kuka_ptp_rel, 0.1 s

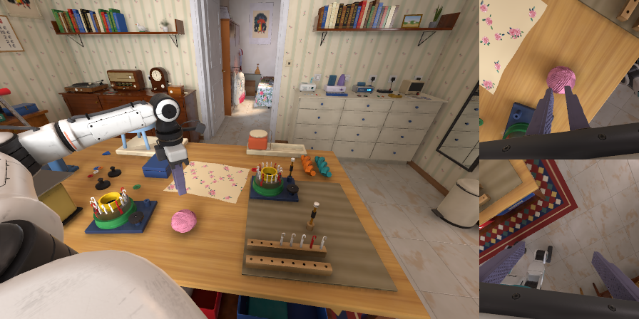R joints 129 46 -101 93 -62 107 -132, 432 -250 384, 0 0 -100, 0 -100 0, 128. L joints 102 98 -95 105 90 -97 -6, 327 534 176, 0 1 -100, -23 -97 -1, 22. Torso joints 380. Base. Head 46 32. Camera 132 64 572, 59 61 -52, 72 -70 0

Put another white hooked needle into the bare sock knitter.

L: PTP_REL {A1 -0.84, A2 -3.52, A3 0.26, A4 1.37, A5 0.55, A6 0.50, A7 1.14}
